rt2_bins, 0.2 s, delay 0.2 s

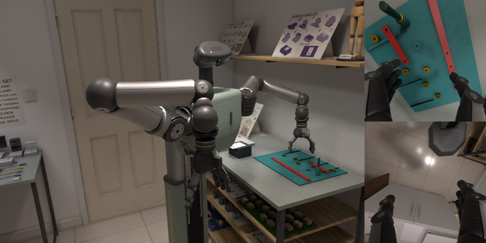R 379 -346 351, 0 -1 -100, 0 100 -1, 126, tips 0 -75 145, 23 74 147, 0 74 147, -23 74 147. L 148 703 120, 3 3 -100, -77 -64 -4, 103, tips 0 62 145, 23 -59 147, 0 -59 147, -23 -59 147. Base. Camera 936 -906 800, -73 63 -27, 66 75 -5

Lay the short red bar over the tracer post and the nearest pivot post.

0 128 128 128 128 128 128 0 128 128 128 128 128 128 128 128 128 128 128 128 132 130 127 128 128 100 99 128 125 128 128 134 128 128 134 128 128 134 128 128 128 128
